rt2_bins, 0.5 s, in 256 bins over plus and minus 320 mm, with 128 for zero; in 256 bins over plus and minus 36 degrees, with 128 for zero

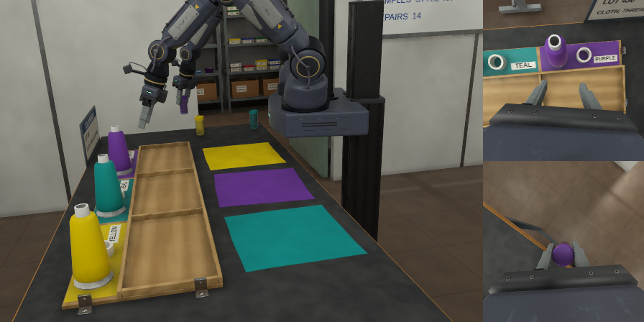R 552 -332 113, 27 -21 -94, -60 -80 1, 35. L 574 258 162, 35 2 -94, 4 -100 0, 64. Base. Camera 218 1603 470, 4 -95 -32, -100 -3 -5

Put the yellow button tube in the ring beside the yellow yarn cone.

0 142 128 132 129 129 197 187 106 87 128 127 123 100 107 128 128 128
